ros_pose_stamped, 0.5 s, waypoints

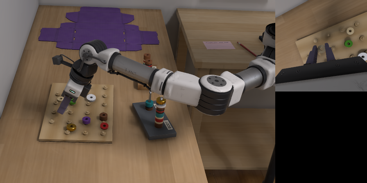R 900 182 61, 42 0 -91, 0 -100 0, 25. Base. Camera 570 1344 866, 7 -85 -52, -99 -12 6
pose: {position: {x: 0.9003, y: 0.1825, z: 0.0608}, orientation: {x: -0.976, y: 0.000, z: -0.217, w: 0.000}}
gripper: {position: 0.0249}
base: {forward: 0.0000, left: 0.0000, turn_left: 0.000}

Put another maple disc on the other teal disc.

pose: {position: {x: 0.7807, y: 0.1319, z: 0.1327}, orientation: {x: -0.971, y: -0.107, z: -0.212, w: 0.021}}
gripper: {position: 0.0181}
